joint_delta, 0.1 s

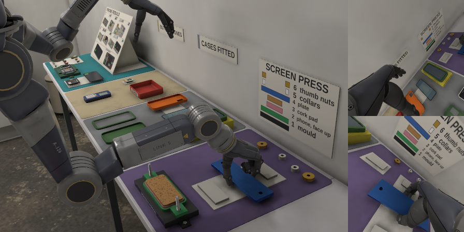R joints -14 22 22 79 -2 -63 -11, 576 -205 20, 0 0 -100, 100 3 0, 52, tips 15 13 125, 24 80 126, 7 80 125, -10 40 65, -21 40 59. L joints 45 67 -45 92 56 -95 6, 555 252 312, 0 -1 -100, -95 31 0, 96, tips 15 12 123, 21 -106 124, 4 -106 125, -13 -107 122, -28 -104 102. Torso joints 665. Base. Camera 107 -877 610, 36 82 -44, 89 -44 -9

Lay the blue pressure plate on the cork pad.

R500500500500500500500484t501522496i499488498m499489498r500500496l500500497
